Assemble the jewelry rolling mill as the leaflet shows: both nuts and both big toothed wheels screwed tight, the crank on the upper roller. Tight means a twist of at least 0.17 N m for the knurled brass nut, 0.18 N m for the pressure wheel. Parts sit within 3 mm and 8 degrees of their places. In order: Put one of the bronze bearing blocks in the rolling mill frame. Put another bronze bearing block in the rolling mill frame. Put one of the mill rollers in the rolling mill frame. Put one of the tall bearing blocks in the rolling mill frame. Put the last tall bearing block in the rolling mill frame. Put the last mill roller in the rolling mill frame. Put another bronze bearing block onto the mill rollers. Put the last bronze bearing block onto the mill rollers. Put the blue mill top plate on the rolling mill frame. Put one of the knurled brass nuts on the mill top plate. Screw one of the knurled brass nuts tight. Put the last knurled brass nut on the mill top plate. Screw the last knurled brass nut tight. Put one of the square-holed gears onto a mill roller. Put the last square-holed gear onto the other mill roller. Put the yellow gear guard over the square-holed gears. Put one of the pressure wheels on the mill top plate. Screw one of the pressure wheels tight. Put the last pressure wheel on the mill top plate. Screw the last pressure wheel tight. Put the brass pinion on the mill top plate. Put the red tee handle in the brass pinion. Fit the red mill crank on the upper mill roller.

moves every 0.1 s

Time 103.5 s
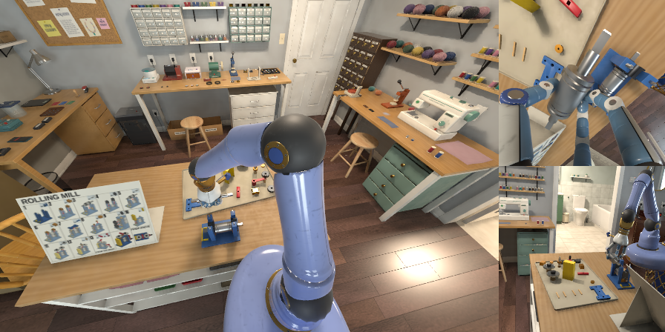C545 R463653343496599516523516404024t500454646i504505646m494505646e520539296

R521492462500502499500
R520495464
R516500471
R511504480500500500500
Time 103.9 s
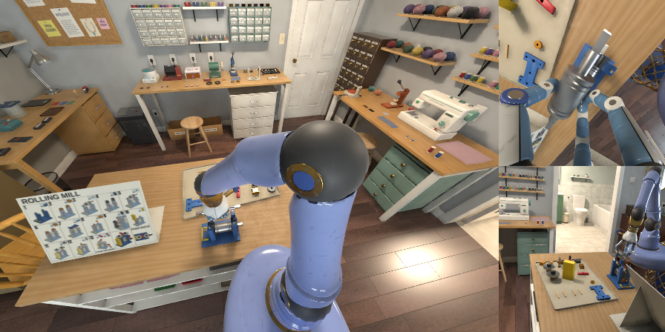C545 R472651328497599516521516404024t500454646i504505646m494505646e524534283

R506504491
R502500497
hold
hold
hold
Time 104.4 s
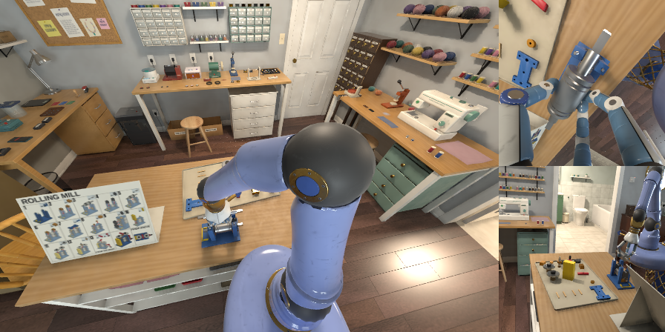C545 R474653324497599516521516403024t500454646i504505646m494505646e524534282

R500504499501501500500
R499511498501501499500
R499516498
R500518499
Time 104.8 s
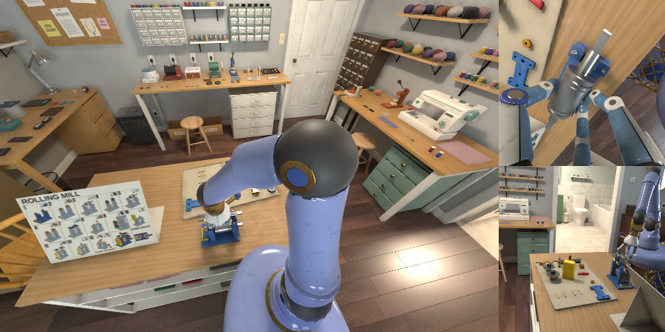C545 R474658324499599516520516403024t500454646i504505646m494505646e522535286

R501518499
R500517499
R500513499
R501509499
